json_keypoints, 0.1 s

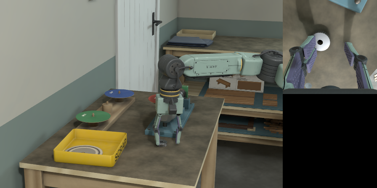R 786 14 28, 2 0 -100, -87 -49 -2, 56. Base. Camera 291 1323 604, 39 -87 -29, -91 -41 1
{"arm": {"points": [783.0, 13.5, 147.9, 819.1, 32.7, 28.8, 752.4, -4.6, 27.1]}, "base": [0.0, 0.0, 0.000]}

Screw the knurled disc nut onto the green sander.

{"arm": {"points": [784.0, 13.5, 139.1, 817.6, 31.8, 19.2, 751.8, -5.0, 18.9]}, "base": [0.1, 0.0, 0.000]}
